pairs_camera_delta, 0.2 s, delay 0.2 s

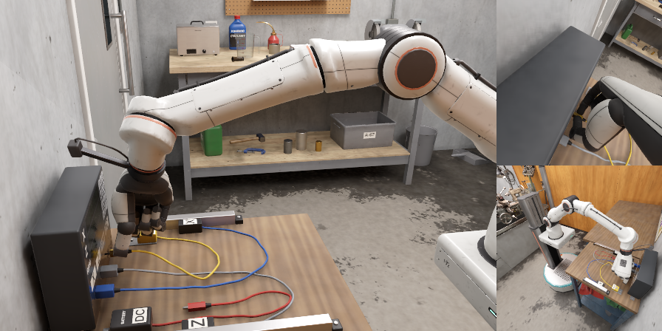R -243 173 874, -16 98 7, -19 -10 98, 0, tips 27 52 155, 26 78 157, 9 64 89, -14 61 79, -31 59 72. Base. Camera 547, 0 -92 -40

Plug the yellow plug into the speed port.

position x=-2 y=+1 z=+0 thumb thumb_x=-2 thumb_y=+19 thumb_z=-12 index index_x=+3 index_y=-16 index_z=-9 middle middle_x=+0 middle_y=+0 middle_z=+0 ring ring_x=+0 ring_y=+0 ring_z=+0 little little_x=+1 little_y=+0 little_z=+1 | base forward=+0 left=+0 turn_left=+0.0
